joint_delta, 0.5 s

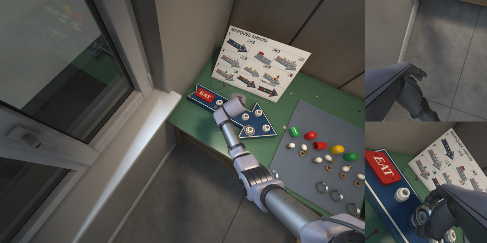R joints 17 4 59 -30 -51 44, 540 -388 880, -10 -16 -98, 84 -55 0, 47, tips 16 15 124, 23 77 125, 5 78 125, -12 43 56, -28 40 51. L joints -34 0 51 6 -32 0, -168 256 660, -79 -9 -61, -61 -3 79, 96, tips 15 12 123, 26 -105 124, 5 -106 125, -16 -106 122, -40 -102 103. Torso joints 646. Base. Camera 214 -15 1733, 35 -10 -93, -27 -96 0

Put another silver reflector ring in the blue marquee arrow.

R494508487516531512485t501527494i499486497m500486497r500500500l500500500 Lt500500500i500500500m500500500 B500500500
